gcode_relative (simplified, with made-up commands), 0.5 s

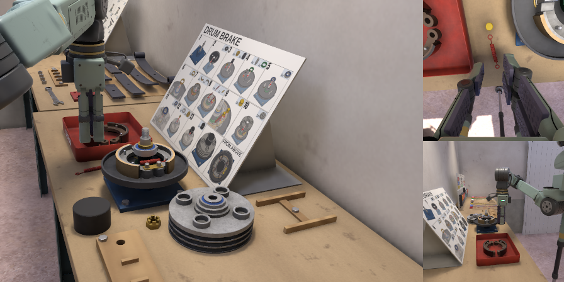R 511 119 92, 0 1 -100, 28 -96 -1, 26. Base. Camera 672 -670 410, 9 92 -39, 100 -7 7

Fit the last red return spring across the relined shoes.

G91 G1 X-2.3 Y4.7 Z-30.1 A-0.1 B-0.1 C-56.9 S46.3
